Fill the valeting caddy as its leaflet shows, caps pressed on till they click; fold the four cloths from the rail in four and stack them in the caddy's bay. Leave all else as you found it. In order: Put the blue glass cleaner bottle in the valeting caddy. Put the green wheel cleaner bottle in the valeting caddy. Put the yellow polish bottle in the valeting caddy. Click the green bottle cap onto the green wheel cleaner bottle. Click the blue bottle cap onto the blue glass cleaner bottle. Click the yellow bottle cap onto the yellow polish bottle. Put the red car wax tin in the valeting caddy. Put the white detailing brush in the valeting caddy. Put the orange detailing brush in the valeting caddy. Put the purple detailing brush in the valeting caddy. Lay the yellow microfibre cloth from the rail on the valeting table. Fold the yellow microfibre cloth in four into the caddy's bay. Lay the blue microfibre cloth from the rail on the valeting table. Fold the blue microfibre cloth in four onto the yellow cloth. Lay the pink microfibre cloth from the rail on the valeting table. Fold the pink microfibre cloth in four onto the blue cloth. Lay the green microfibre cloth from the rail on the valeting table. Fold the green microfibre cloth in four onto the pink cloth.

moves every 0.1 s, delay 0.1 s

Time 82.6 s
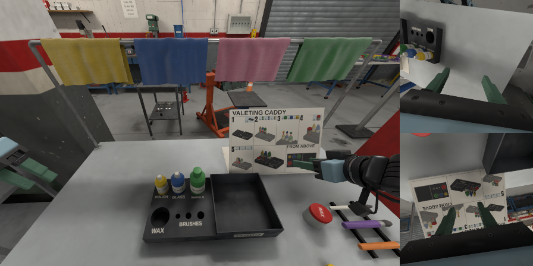C538 R588587324485566574402499481051e648549228 L398582302537593502407538496075e357547227

R505500500
hold
hold
hold
B500499500
B500497500
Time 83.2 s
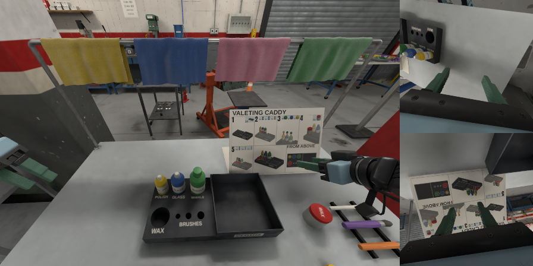C538 R590587324483564575403500478051e649549224 L398582302537593502407537496075e357547227

B500493500
B501489500
B501485500
B501481501
B501478501
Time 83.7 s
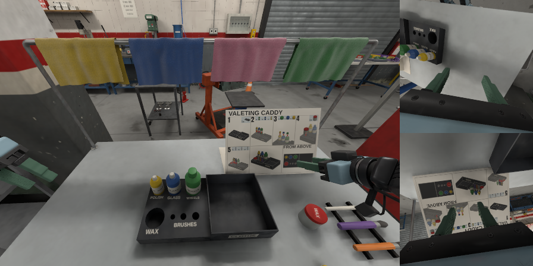C538 R590587324483564575403500478051e648549223 L398582302537593502407538496075e356547227

B501476500
B501473500
B501470501
B501467501
B501466501
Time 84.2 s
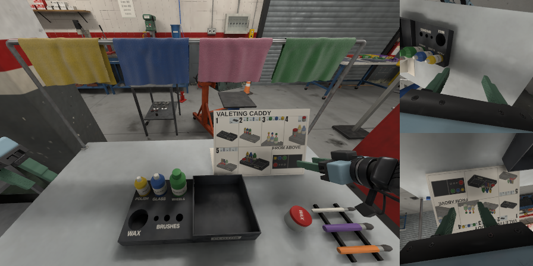C538 R590587324483564575403500478051e647549223 L398582302537593502407538496075e355547227

B502464501
B502463501
B502461500
B502461500
B502461501
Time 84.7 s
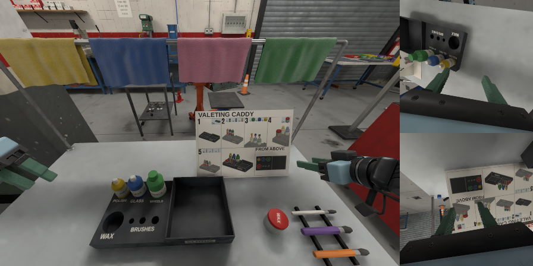C538 R590587324483564575403500478051e646549223 L398582302537593502407537496075e355547227

B501461501
B501462501
B502463501
B502464501
B502465500
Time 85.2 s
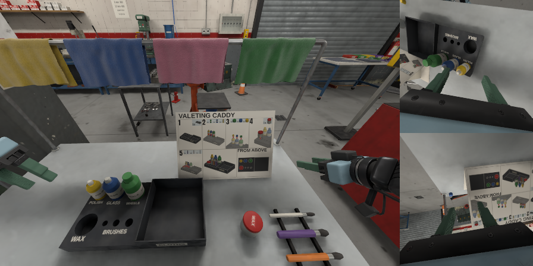C538 R590587324483564575403500478051e646549223 L398582302537593502407537496075e355547227

B501467500
B501470501
B501472501
B501475501
B501478500
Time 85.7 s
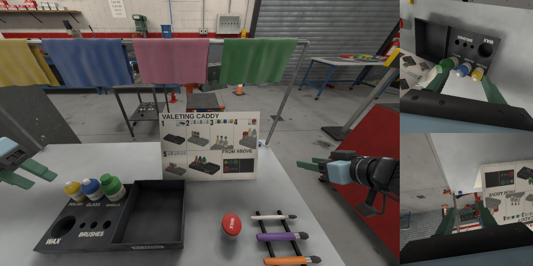C538 R590587324483564575403500478051e647549224 L398582302537593502407537496075e355547227

B501481500
B501484500
B501488500
B500492500
hold
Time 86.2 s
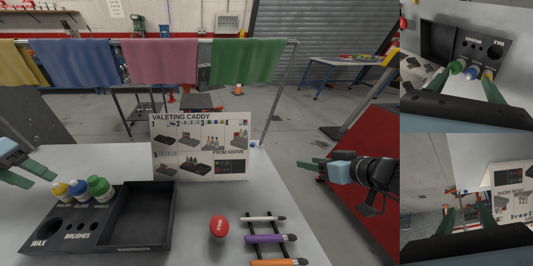C538 R590587324483564575403500478051e648549224 L398582302537593502407537496075e356547227

hold
hold
hold
hold
hold
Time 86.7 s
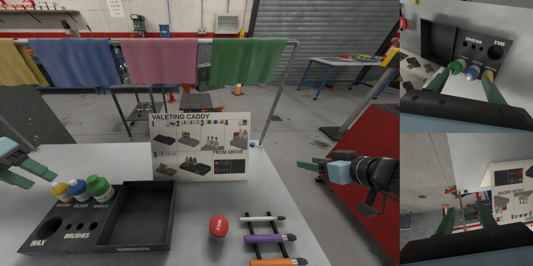C538 R590587324483564575403500478051e649549223 L398582302537593502407537496075e357547227

hold
hold
R499504503
R499509506
R498517511
R497524516
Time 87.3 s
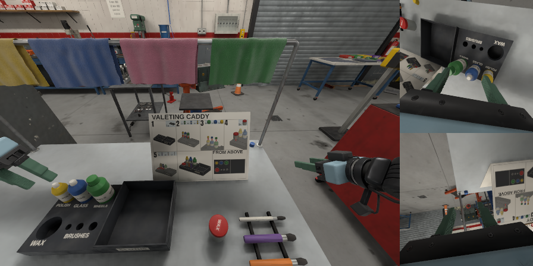C538 R589590326483564575403500478051e648549225 L398582302537593502407537496075e357547227

R497530521
R496533524
R496533525
R496532524500501499500
R495528526
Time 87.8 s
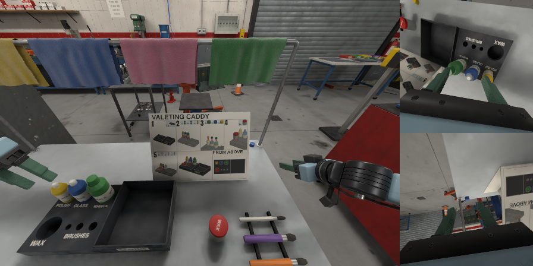C538 R587606338483564575402500478051e647551239 L398582302537593502407537496075e357547227

R495524528
R495521530
R495518532e487505530
R494514534e485504531
R494511534e484505529
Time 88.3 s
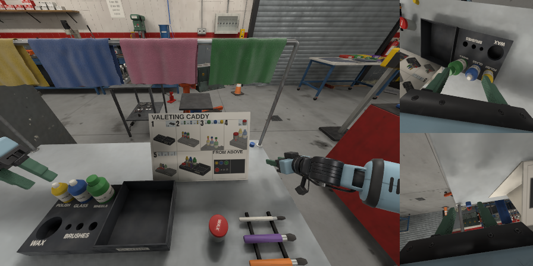C538 R585618354484564575402500478051e640556256 L398582302537593502407537496075e357547227

R494511534e483506528
R494510533e482505527
R494510530
R495508526
R497506518
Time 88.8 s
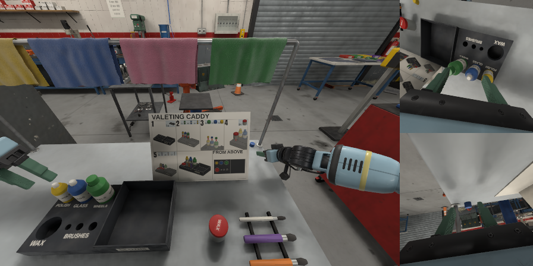C538 R581624372484565575402500479051e631558271 L398582302537593502407537496075e357547227

R498503510
R500501504
hold
R500500500
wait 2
R500501502
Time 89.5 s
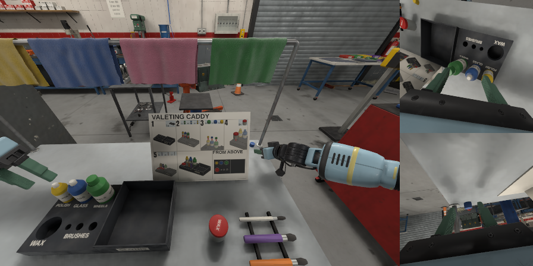C538 R581625376484565575402500479051e628559275 L398582302537593502407537496075e357547227

R499501504500500500496
R499502507
R498503510500500500497
R497504512
R497505514500500500497
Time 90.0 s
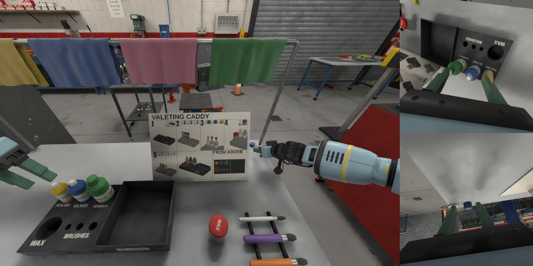C538 R580626379484565575402500479044e626560277 L398582302537593502407537496075e357547227

R497505515
R498505514500500500497
R498504513
R498503511
R499502508
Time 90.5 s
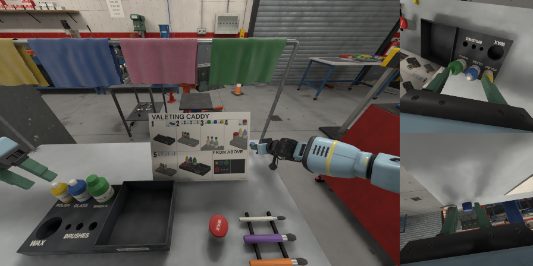C538 R578629387483565574402500478038e620561283 L398582302537593502407537496075e357547227

R499501505
hold
R500500501
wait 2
R499501501
R499501502
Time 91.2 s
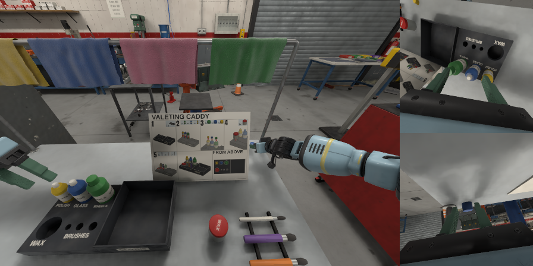C538 R578629389484565575402500479038e617561285 L398582302537593502407537496075e357547227

R499501504
R499501506
R498502508
R498502508
R498501508501500500500
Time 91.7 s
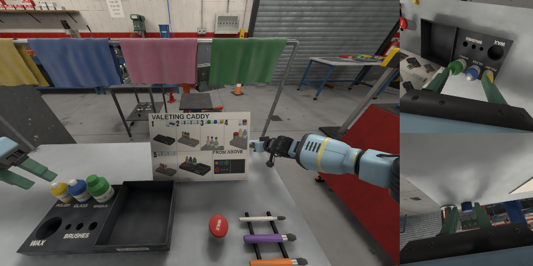C538 R577630391483565574402500479038e615561287 L398582302537593502407537496075e357547227

R499501507
R498502505
hold
R500500501
hold
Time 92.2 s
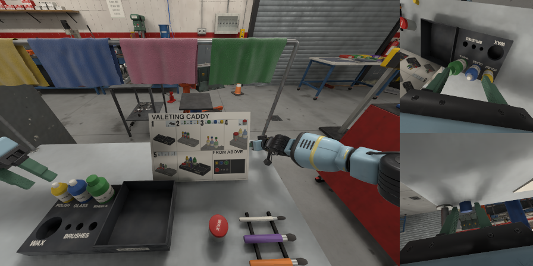C538 R577631394483564575402500479038e612562289 L398582302537593502407537496075e357547227

hold
hold
R500500500500500500462
hold
hold
hold
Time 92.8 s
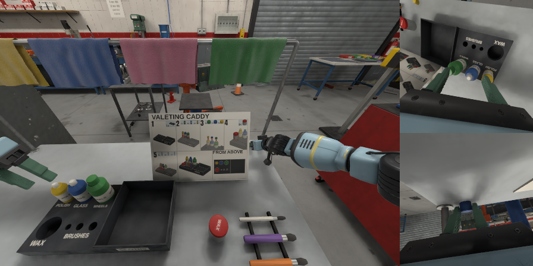C538 R577631394483564575402500479026e612562289 L398582302537593502407537496075e357547227

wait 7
R500499499
R500498497
R501496494
R502493491
R503490487
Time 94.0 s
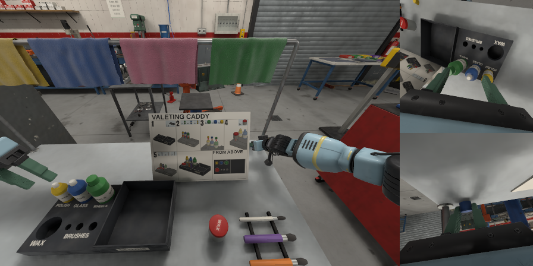C538 R577630392484564575402500479025e613561288 L398582302537593502407537496075e357547227

R504489483
R505489477e521491483
R506489471
R507488467
R507488465
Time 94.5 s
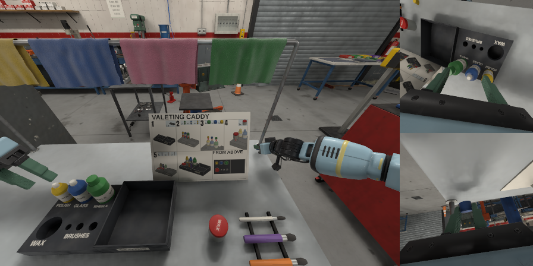C538 R580624381484564575402500479025e624558280 L398582302537593502407538496075e357547227

R507485464
R507483464
R507480466499500500500
R506478467
R505474468
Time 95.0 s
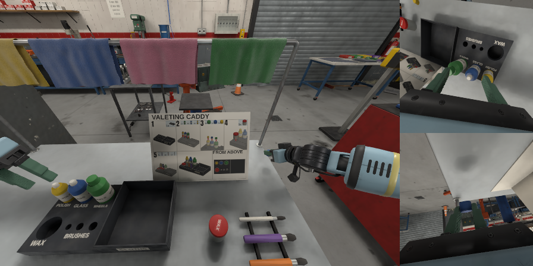C538 R584614361484564575402500479025e636555264 L398582302537593502407538496075e357547227

R505472469
R505470468
R504468468
R504468468
R504469468
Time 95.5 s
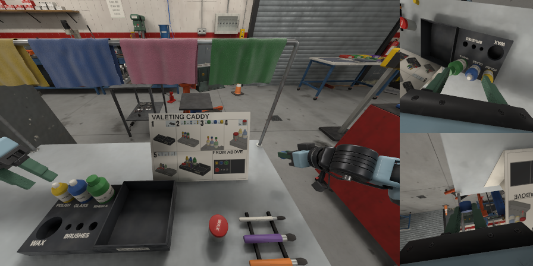C538 R586598344484564575402500479025e644550247 L398582302537593502407538496075e357547227

R504471470
R504475475
R503483483
R502490490
R500495496
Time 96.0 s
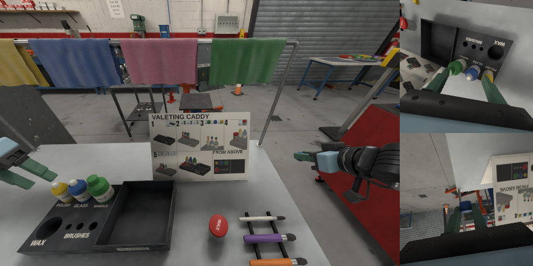C538 R588586330484564575402500479025e648548232 L398582302537593502407537496075e357547227

hold
hold
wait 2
B500502500
B500504500
B499507500
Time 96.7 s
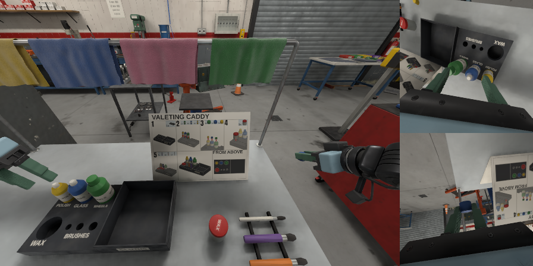C538 R588585330484565575402500479025e648548231 L398582302537593502407537496075e356547227

B499511500
B499514500
B499517500
B499520500
R500500500 B498523500
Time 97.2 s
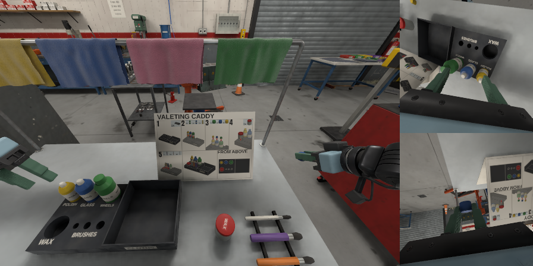C538 R588585330484565575402500479025e648548231 L398582302537593502407537496075e357547227

B498525500
B498527499
B498529499
B498531500
B497533500
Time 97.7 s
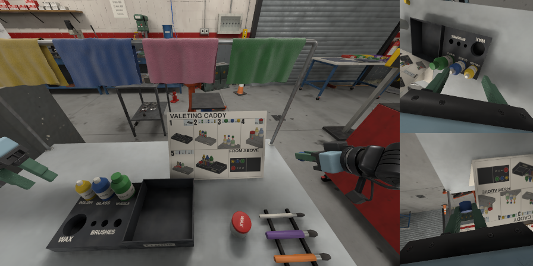C538 R588585330484565575402500479025e648548231 L398582302537593502407537496075e357547227

B497535500
B497536500
B498538500
B498539499
B497539499
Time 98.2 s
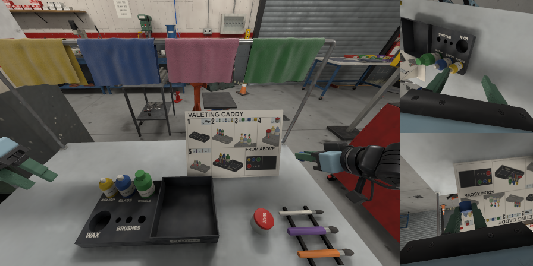C538 R588585330484564575402500479025e648548231 L398582302537593502407537496075e357547227

B497539500
B497540500
B497540500
B497539499
B497539499
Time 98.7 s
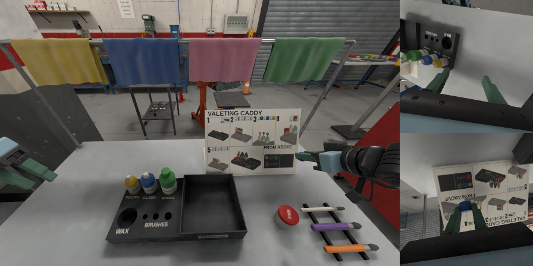C538 R588585330484565575402500479025e648548231 L398582302537593502407537496075e357547227

B497538500
B497537500
B497536500
B498534500
B498532500
